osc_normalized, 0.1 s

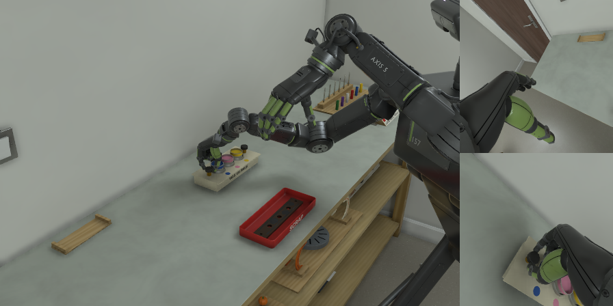R 552 -495 72, -1 -1 -100, 66 -76 0, 13, tips 14 28 123, 15 68 125, 7 44 69, -10 41 62, -22 40 56. L 533 43 452, 0 0 -100, -100 0 0, 96, tips 15 12 123, 21 -106 124, 4 -106 125, -13 -107 122, -28 -104 102. Base. Camera 965 909 885, -29 -84 -46, -95 33 0

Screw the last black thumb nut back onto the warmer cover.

[-0.002, 0.002, 0.000, 0.009, 0.002, 0.318, 0.74, 0.006, 0.002, 0.001, 0.000, 0.010, 0.001, 0.001, 0.000, 0.033, 0.000, -0.006, 0.025, -0.002, -0.006, 0.018, 0.000, 0.000, 0.000, 0.000, 0.000, 0.000, -1.00, 0.000, 0.000, 0.000, 0.000, 0.000, 0.000, 0.000, 0.000, 0.000, 0.000, 0.000, 0.000, 0.000, 0.000, 0.000, 0.000, 0.000, 0.000]
